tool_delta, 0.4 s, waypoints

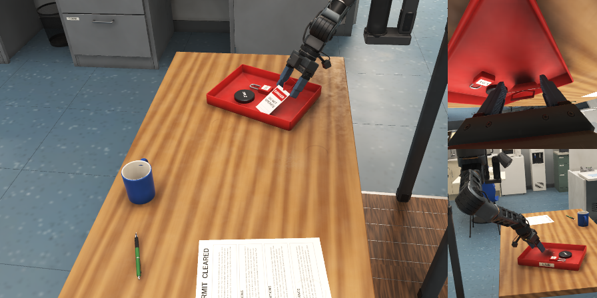R 184 808 1283, -50 82 -27, 46 -1 -89, 70. Camera 872, -3 64 77, 100 4 0

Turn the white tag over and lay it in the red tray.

R523500514500541501498
